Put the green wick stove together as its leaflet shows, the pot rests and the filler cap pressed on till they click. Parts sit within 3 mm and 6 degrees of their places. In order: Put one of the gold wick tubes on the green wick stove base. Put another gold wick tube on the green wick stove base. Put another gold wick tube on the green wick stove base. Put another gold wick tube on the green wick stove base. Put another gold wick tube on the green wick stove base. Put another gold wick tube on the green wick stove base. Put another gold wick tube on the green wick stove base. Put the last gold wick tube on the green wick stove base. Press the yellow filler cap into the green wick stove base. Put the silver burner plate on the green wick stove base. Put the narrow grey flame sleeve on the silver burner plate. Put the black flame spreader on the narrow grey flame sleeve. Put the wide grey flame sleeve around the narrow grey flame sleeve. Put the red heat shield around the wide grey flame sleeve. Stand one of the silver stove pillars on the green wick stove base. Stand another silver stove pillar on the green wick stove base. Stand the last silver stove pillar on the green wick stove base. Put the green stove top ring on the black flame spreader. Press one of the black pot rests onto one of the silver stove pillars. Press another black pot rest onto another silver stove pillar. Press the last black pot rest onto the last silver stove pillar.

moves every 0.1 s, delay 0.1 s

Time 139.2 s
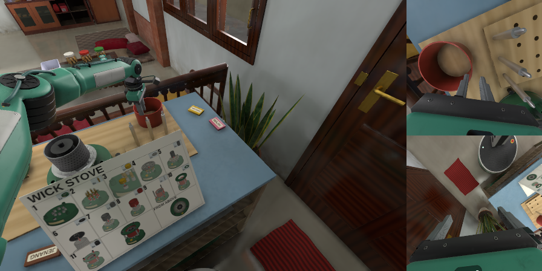C547 R607538313500600499400500501110e655524245 L433639419500600501498501400026e407560331 E500547

L500501501
hold
hold
hold
hold
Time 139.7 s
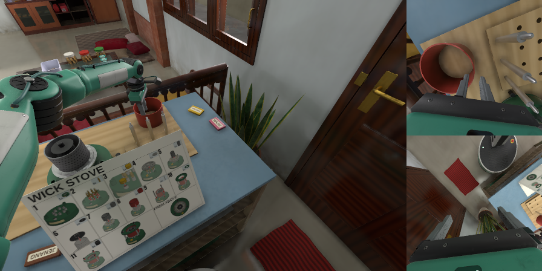C547 R607538313500600499400500501110e655524245 L433640419500600501498501400026e408561331 E500547

hold
L498499498
hold
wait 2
L498505498
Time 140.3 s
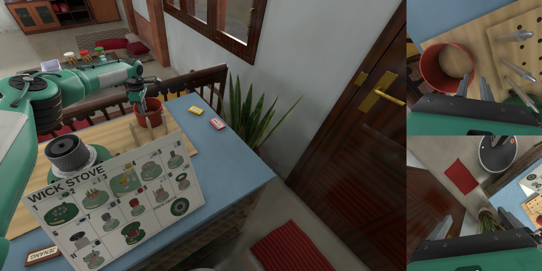C547 R607538313500600499400500501110e655524245 L433640419500600502498502400026e408561331 E500547

L498511499500499500500
L498516499
L499517499
L499513498
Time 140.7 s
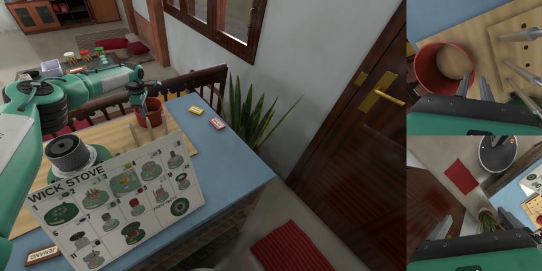C547 R607538313500600499400500501110e655524245 L432647419500600501499501400026e410565331 E500547

L499507498
hold
hold
L499499499500500500475
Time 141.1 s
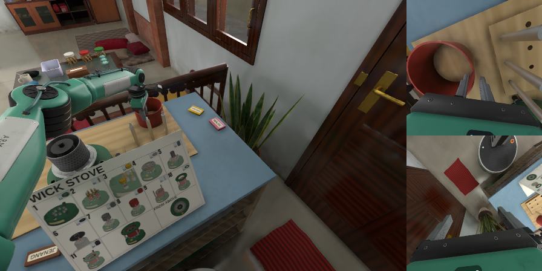C547 R607538313500600499400500501110e655524245 L432648419500600501499501400026e410567331 E500547

hold
hold
hold
L499498498
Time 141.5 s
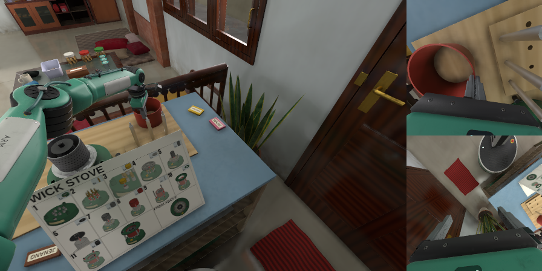C547 R607538313500600499400500501110e655524245 L432648419500600501499501400001e411567331 E500547

L499492498500502500500
L499483498500503500500
L497470496501505500500
L493460491501508500500e481472496
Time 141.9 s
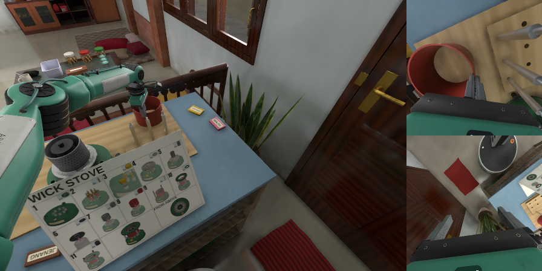C547 R607538313500600499400500501110e655524245 L432642418499600501495501400001e408563330 E500547

L488453486501511500500
L484452481501512500500
L479454476500512500500
L476458472500513500500e464473479
